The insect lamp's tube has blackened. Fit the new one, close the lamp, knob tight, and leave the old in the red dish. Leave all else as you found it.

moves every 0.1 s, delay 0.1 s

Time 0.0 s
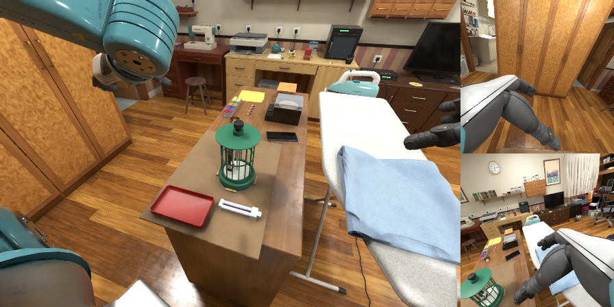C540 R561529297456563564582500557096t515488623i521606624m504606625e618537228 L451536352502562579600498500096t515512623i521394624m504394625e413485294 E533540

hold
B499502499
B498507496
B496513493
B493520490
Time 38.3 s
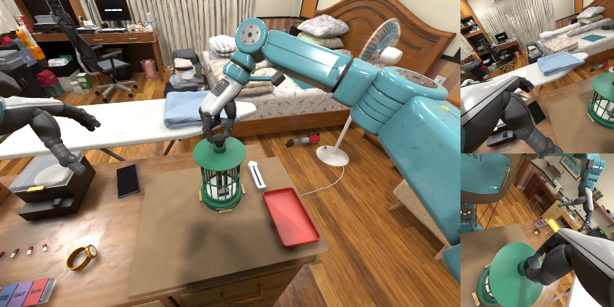C542 R493571346500600500415500447014t515526624i515566625m507545563e568536321 L431558321537592513534500406096t515525616i521382616m504381618e386496230 E483542

R500500500500530500500
R501500500501542500500t502498500i500502500
R501500500501549500500t501498500i500502500e535486489
R500499500500550501500t501497500i500503500
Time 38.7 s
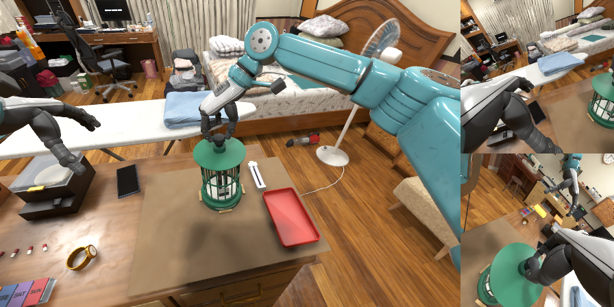C542 R493571346501600500400501492018t515524624i515569626m507545563e580533318 L431558321537592513534500406096t515525616i521382616m504381618e386496230 E483542

R500499500500549501500t500498500
R500500500500549500500
R499500500500550500500t500499500i500501500m500499505
R499499500500551501500i500501500m500498507e482491504
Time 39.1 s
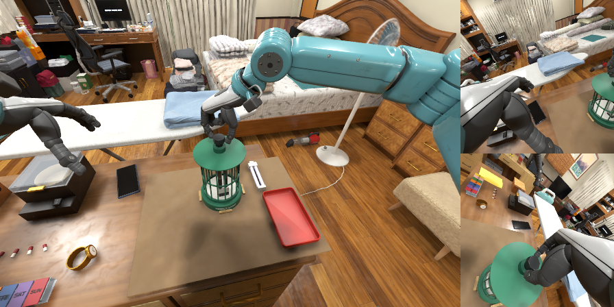C542 R493571346501600500419501559021t516522624i515572626m507545563e583526316 L431558321537592513534500406096t515525616i521382616m504381618e386496230 E483542

R499499500500554501500m500499508
R500500501500557500500m500500506
R499499500500558500500m500501504e452481504
R499499500501558500500m500500502e447481501
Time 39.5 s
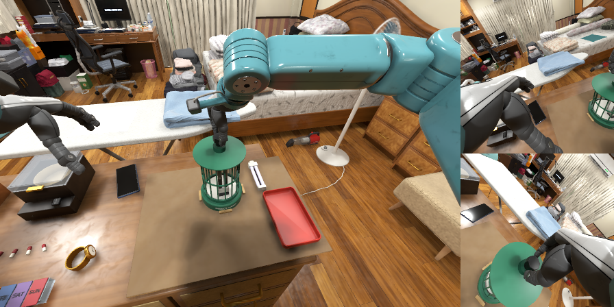C542 R493570345500600499485501599021t516522624i515573626m507543572e568520318 L431557321537592513535500406096t515525616i521382616m504381618e386496230 E483542

R500500500500558499500m500500502e445482497
R500501500499558499500e443476490
R500501500500559499500e446479486
R500499499501553500500e454488487
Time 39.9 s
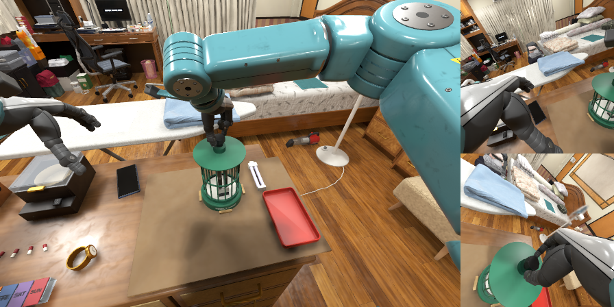C542 R493571346500600499563500577022t516522624i515573626m507543574e546513315 L431558321537592513534500406096t515525616i521382616m504381618e386496230 E483542

R499500499501532500500
hold
hold
R501500500500500500500
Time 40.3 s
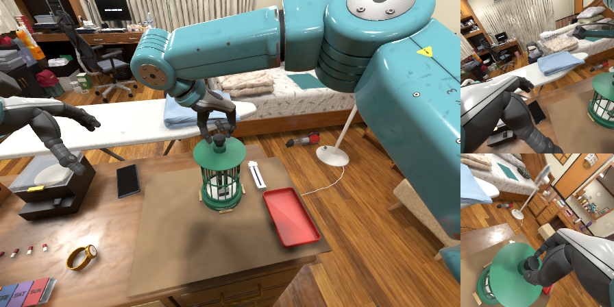C542 R493571346500600500588500547022t516522624i515573626m507543574e539512313 L431558321537592513534500406096t515525616i521382616m504381618e386496230 E483542

R500500500t499502501i500496500
R500500500500499500500t499504501i500494500
R500500500500498500500t500504500
R500500500500497500500t500506500i500494500
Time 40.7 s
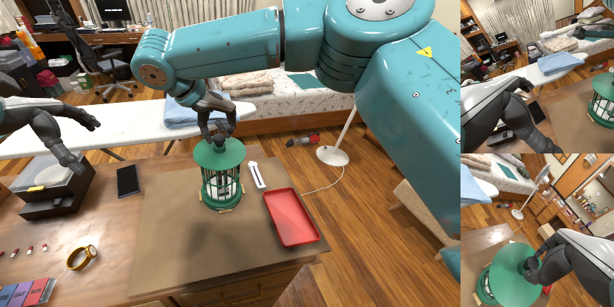C542 R493571346500600500588500548018t515524625i515569626m507543574e539512313 L431558321537592513534500406096t515525616i521382616m504381618e386496230 E483542

R500500500500497500500t500506500i500499500
R500500500500495500500t500505499i500495499
R500500500500492500500t501510497i502489497m500500498
R500500500500483500500t501515495i503483495m500500497
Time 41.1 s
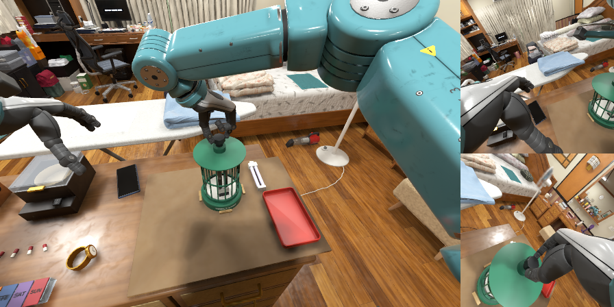C542 R493571346500600500585500553015t515526625i515568626m507543574e541511314 L431558321537592513534500406096t515525616i521382616m504381618e386496230 E483542

R500500501500473500500i503483495m500500497
R500499501499459500500t500516496i502483495m500500497e533490501
R500499500499449500500t501516496m500500497
R500500500500444501500m500500497
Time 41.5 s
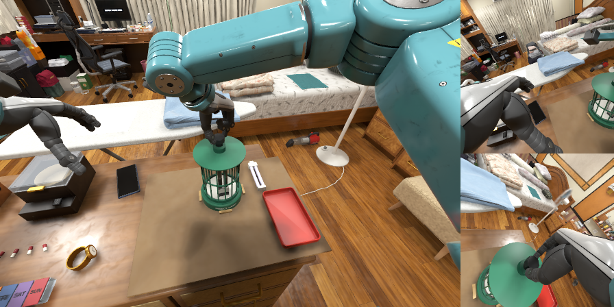C542 R493571346501600500552500586013t515527624i515567625m507543570e553508314 L431558321537592513534500406096t515525616i521382616m504381618e386496230 E483542

R500500499500442501500m500500497e555504500
R500500499500442500500
R500500499499443500500m500500497
R500500500499446500500
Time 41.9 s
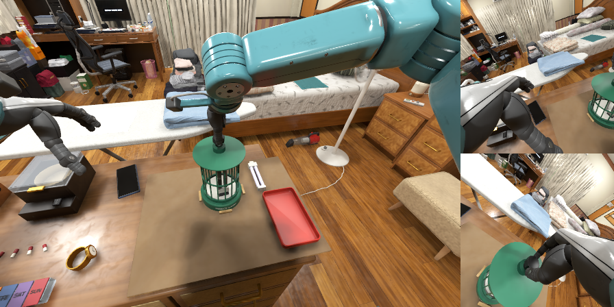C542 R493571346500600500471500596013t516527624i515567625m507543567e575513314 L431558321537592513534500406096t515525616i521382616m504381618e386496230 E483542

R500500500500448500500t500515496m500500497e530519498
R500500499500451500500
R500500500500453500500
R500500500500452500500m500501499e499533509
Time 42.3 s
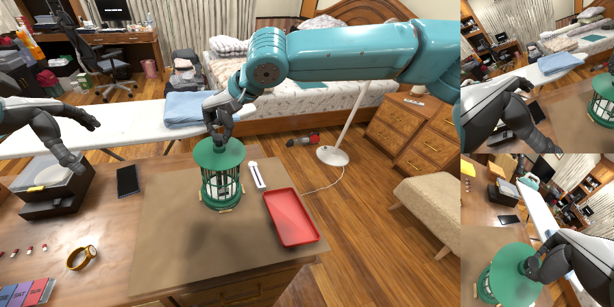C542 R493570346500600500415500552013t515527624i515567625m507543564e584521314 L431558321537592513534500406096t515525616i521382616m504381618e386496230 E483542

R500500500500450500500e489538512
R501500500500448500500
R500500499500445500500
R500500499500447500500
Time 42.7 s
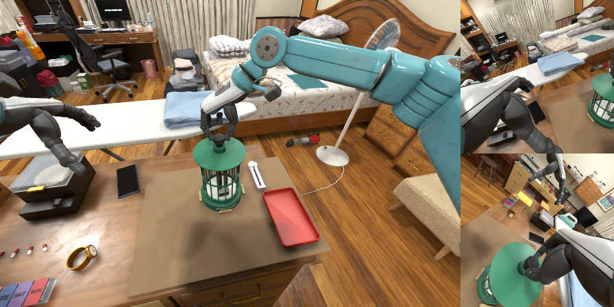C542 R493571346500600500402500483014t515527624i515567625m507544563e575534320 L431558321537592513535500406096t515525616i521382616m504381618e386496230 E483542

R500500499500466500500
hold
hold
hold
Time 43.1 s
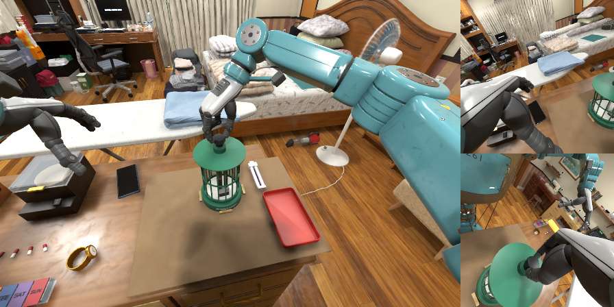C542 R493571346500600500416499445014t515527624i515567625m507544563e567535321 L431558321537592513534500406096t515525616i521382616m504381618e386496230 E483542

hold
R500500500500502500500t500511497i502488497
R500499500500506500500t500503499i500496499
R501499500500517500500t500499500i500501500
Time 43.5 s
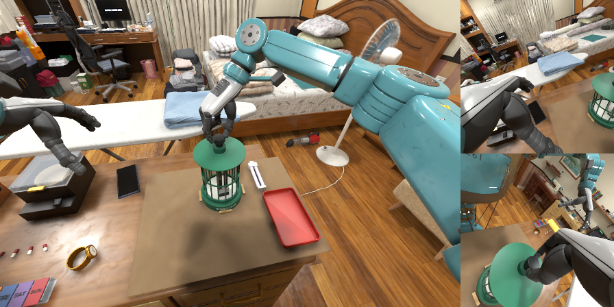C542 R493571346500600500415500447014t514527624i515567625m507544563e568535321 L431558321537592513534500406096t515525616i521382616m504381618e386496230 E483542

R501500500500530500500t501499500i500502500e529494494
R501500500501542500500t501499500i500502500
R500500500501548500500t501498500i500502500e532481489
R500499500500550500500t500495500i500504500m500500502
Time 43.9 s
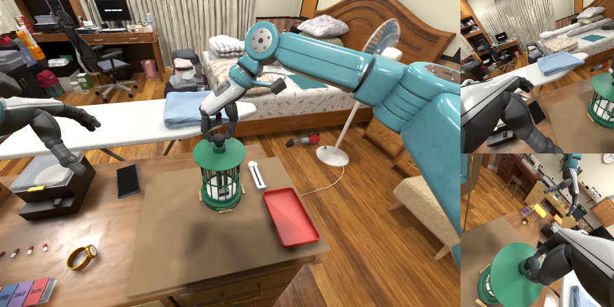C542 R493571346501600500400501492017t514525624i515570626m507544563e580531318 L431558321537592513534500406096t515525616i521382616m504381618e386496230 E483542

R500499500500549501500t501496500m500499506
R500500500500548501500m500498507e504476493
R499500500500548501500i501500500m499499507
R499499500500549501500m499500505e483474498
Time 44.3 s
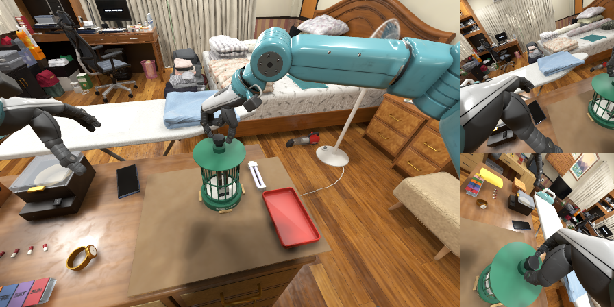C542 R493571346501600500419501558022t515521624i515574626m507543569e583521315 L431558321537592513534500406096t515525616i521382616m504381618e386496230 E483542

R499500500500552500500m500501504
R500500501500557500500e460477502
R499499500500559500500
R499499500500560500500m500500501
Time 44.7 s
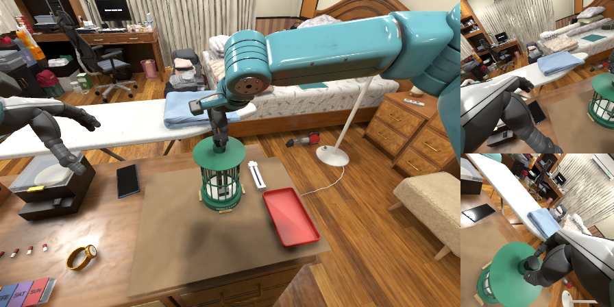C542 R493571346500600500482500598023t515521624i516573626m507543574e568512315 L431558321537592513535500406096t515525616i521382616m504381618e386496230 E483542

R500500500500561500500e443495500
R500501500500561500500
R499500499500560499500e446501494
R499501498499559499500e449500490
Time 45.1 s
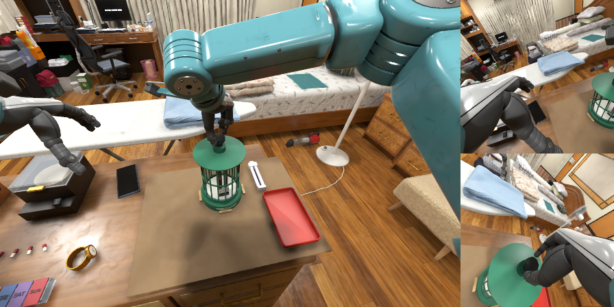C542 R493570346499600500564500577022t515521624i516573626m507543574e545511315 L431558321537592513535500406096t515525616i521382616m504381618e386496230 E483542

R499500499500543500500
R500500499501519500500e485499495
R501500500500504500500
hold
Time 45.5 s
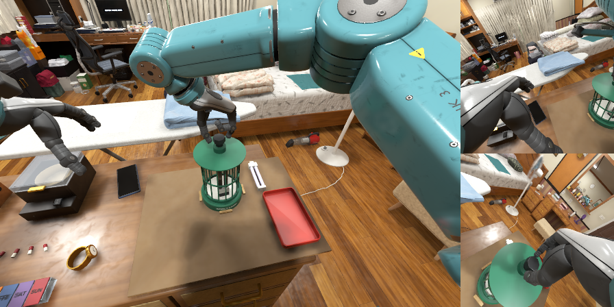C542 R493571346500600500593500537022t515521624i516573626m507543574e536511312 L431558321537592513534500406096t515525616i521382616m504381618e386496230 E483542

R499500500
Rt500501500i500498500
R500500500500499500500t500505500i500494500
R500500500500498500500
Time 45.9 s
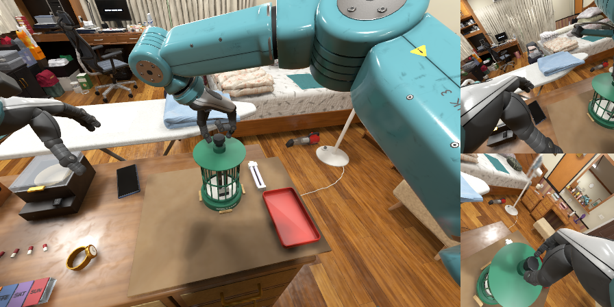C542 R493570346500600500593500537022t515521624i516572626m507543574e536511312 L431558321537592513534500406096t515525616i521382616m504381618e386496230 E483542

R500500500500498500500i500494500
R499500500500497500500t500504500i500494500
R499500500500496500500i500495499
R500500500500494500500t500509498i501489497m500500497
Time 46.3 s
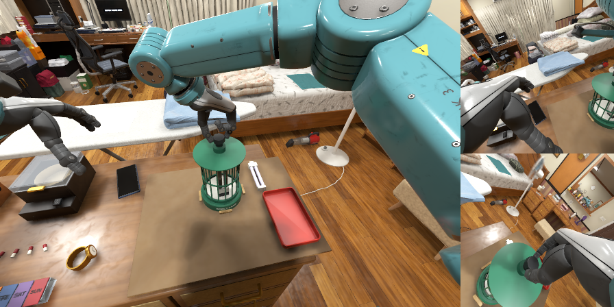C542 R493570346500600500591500541015t515525624i515568626m507543574e537510312 L431558321537592513534500406096t515525616i521382616m504381618e386496230 E483542

R500500500500487500500t501514496i502484495
R499500500500478500500m500500497
R499500500500464500500t501516496i503483495m500500497
R500500500500450501500t500515496m500500497e540489502
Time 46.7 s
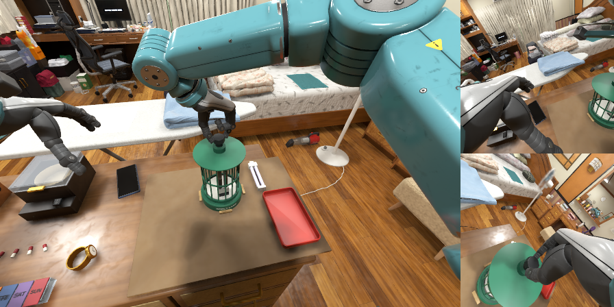C542 R493570346500600500579500562013t516527624i515567626m507543571e543508313 L431558321537592513534500406096t515525616i521382616m504381618e386496230 E483542

R500500500500443501500m500500497
R500500499500441500500m500500497
R499500499500440500500e556507501
R500500499499440500500m500500497
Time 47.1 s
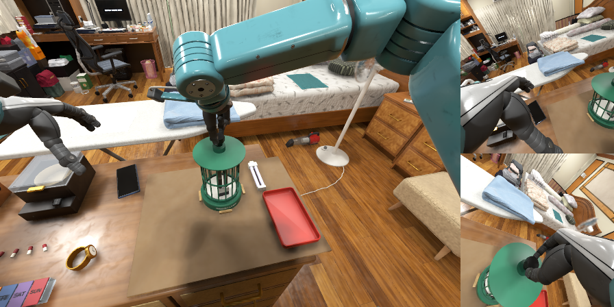C542 R493570346500600500508500600013t516527624i516567626m507543568e565507314 L431558321537592513534500406096t515525616i521382616m504381618e386496230 E483542

R500500499499443500500
R500500500500447500500m500500497e537520499
R500500500500450500500
R500500499500453500500
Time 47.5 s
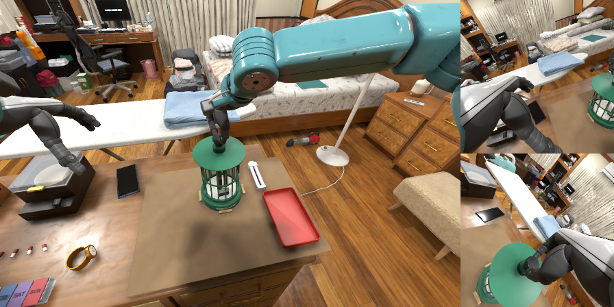C542 R493570346501600500434500575013t515527624i516567626m507544565e582515313 L431558321537592513534500406096t515525616i521382616m504381618e386496230 E483542

R500500500500455500500m500501499
R499500500500454500500e498540511
R499500500500450500500e486551515
R501500500499447500500e472543515
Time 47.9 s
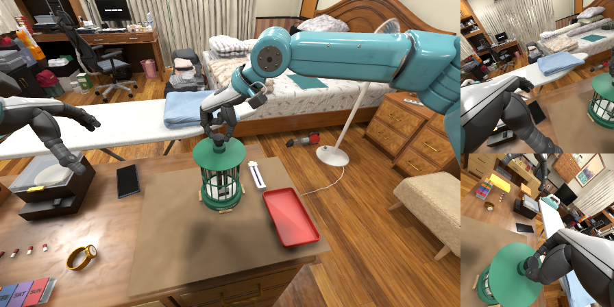C542 R493570346500600500402500518014t515527624i516566626m507544563e581531318 L431558321537592513535500406096t515525616i521382616m504381618e386496230 E483542

R501500499500443500500
R500500499500449500500
R500500499500471500500
R500500499501490500500
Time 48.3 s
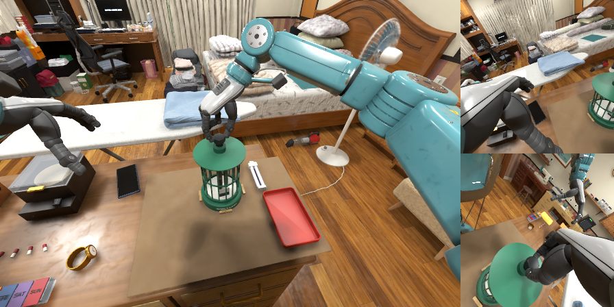C542 R493570346500600499414499448014t515527624i516566626m507544563e567538321 L431558321537592513535500406096t515525616i521382616m504381618e386496230 E483542

hold
hold
R500500500500503499500t501510498i501490497
R501500500500506500500t500502500i500498500
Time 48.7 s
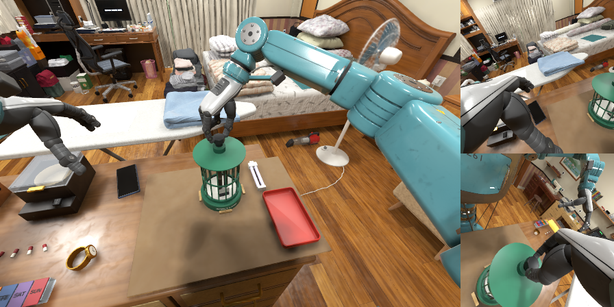C542 R493570346500600500416500446014t515526624i516566626m507544563e567538321 L431558321537592513534500406096t515525616i521382616m504381618e386496230 E483542

R501500500500517500500t500499500i500501500
R501500500500530500500t500499500i500502500e528496495
R500500500500543500500t501498500i500502500
R500500500500551500500t501498500i500502500
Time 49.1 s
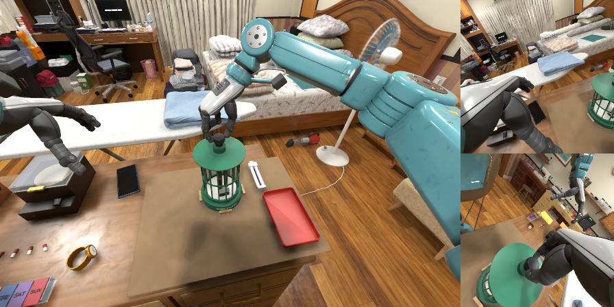C542 R493570346500600500403500475017t514525624i516569626m507544563e577536319 L431558321537592513534500406096t515525616i521382616m504381618e386496230 E483542

R500500500500552500500t501496500i500505500m500499503
R500499500500551501500m500500506e516479492
R499499500500550501500i500502500m500500506
R500499500500550501500m500500506e493486500
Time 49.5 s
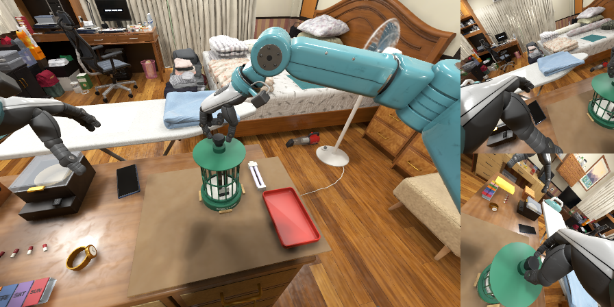C542 R493570346500600500411500546023t515521624i516573626m507544567e584529316 L431558321537592513534500406096t515525616i521382616m504381618e386496230 E483542

R500500500500552500500m500500505
R499500501500555500500m499500504
R499500501500557500500
R499500500500558500500m500500502
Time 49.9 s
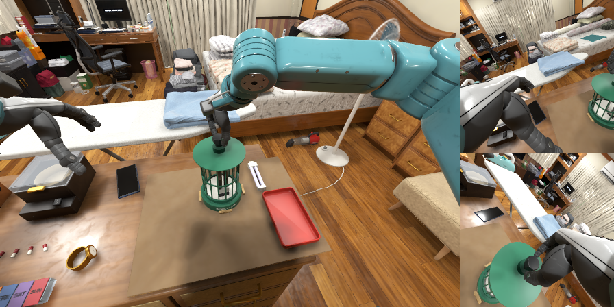C542 R493571346500600500468501595023t515521624i516573626m506544573e572524319 L431558321537592513534500406096t515525616i521382616m504381618e386496230 E483542

R500499500501558500500e447487503
R500500500500558499500e446476495 Le500500500
R500500499500558499500e445467487
R500499499500558499500e445471483
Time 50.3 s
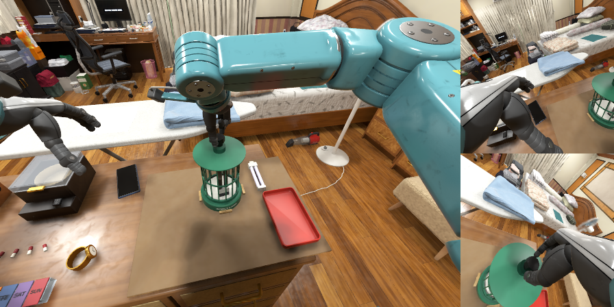C542 R493571346500600500548500587023t515521624i516573626m507544574e550515317 L431558321537592513535500406096t515525616i521382616m504381618e386496230 E483542

R500499500500549500500e456483485
R499500500500527500500
R500500500500509500500
hold
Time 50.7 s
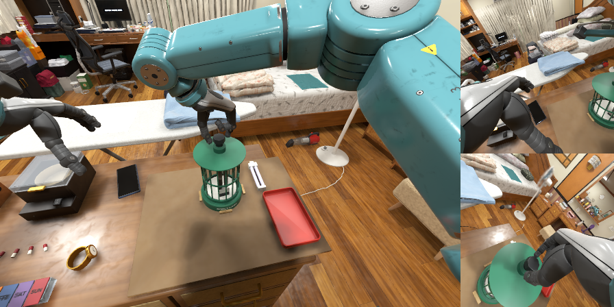C542 R493570346500600500587500548023t515521624i516573626m507544574e539511313 L431558321537592513535500406096t515525616i521382616m504381618e386496230 E483542

hold
R499500500500498500500t500505500i499494499
R500500501500497500500i499493499
Rt500505500
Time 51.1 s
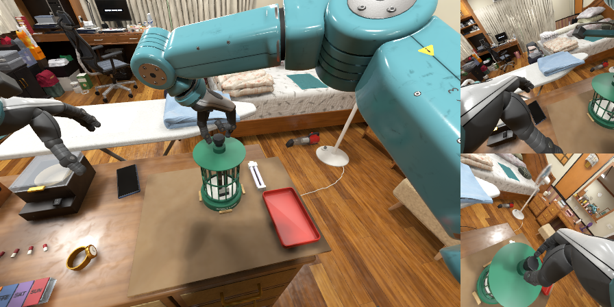C542 R493570346500600500587500549020t515523624i515570625m507544574e539511313 L431558321537592513534500406096t515525616i521382616m504381618e386496230 E483542

R500500500500497500500t500504500i501500500
R499500499500495500500t500502500i501498500
R500500500500492500500t500508498i501492498m500500498
R500500500500485500500t501513496i502485496m500500497e511493499
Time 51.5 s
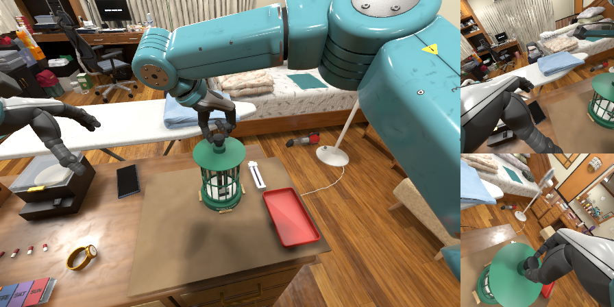C542 R493570346500600500584500554016t515526625i515569625m507544574e541511313 L431558321537592513534500406096t515525616i521382616m504381618e386496230 E483542

R500500500500475500500t501514496i502484496
R500500500500461500500t501514496i502484496m500500497
R500499500500449501500m500500497e545492502
R500500500500444501500m500500497
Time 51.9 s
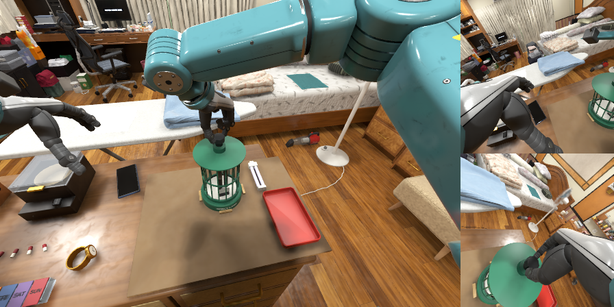C542 R493570346500600500553500585014t516527624i515567625m507544571e553507314 L431558321537592513534500406096t515525616i521382616m504381618e386496230 E483542

R500500500500443500500m500500497
R500500500500443500500e553512500
R500500500499443500500m500500497
R500500499499445500500
